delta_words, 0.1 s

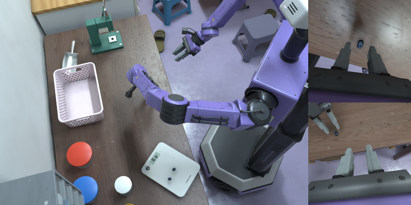R 66 1182 882, -71 68 -17, -23 1 97, 30. L -67 1283 734, 23 97 12, -47 0 88, 38. Camera 1322, -3 88 47, 100 4 0

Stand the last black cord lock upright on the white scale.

L down 5 cw 1
